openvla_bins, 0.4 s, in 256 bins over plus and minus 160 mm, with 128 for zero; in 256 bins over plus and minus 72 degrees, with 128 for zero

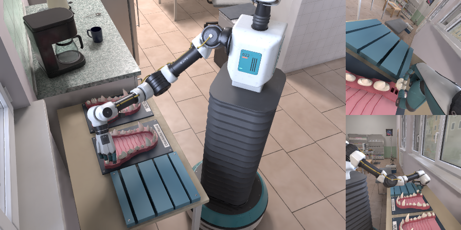R -275 201 1389, 1 75 66, 36 62 -70, 17, tips 17 25 107, 18 68 108, 7 45 64, -10 42 58, -22 41 52. Base. Camera 1145, 0 -72 -69

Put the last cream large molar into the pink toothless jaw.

126 127 134 128 126 126 5 128 128 128 128 128 128 128 128 128 128 128 128 128 128 128 128 128 128
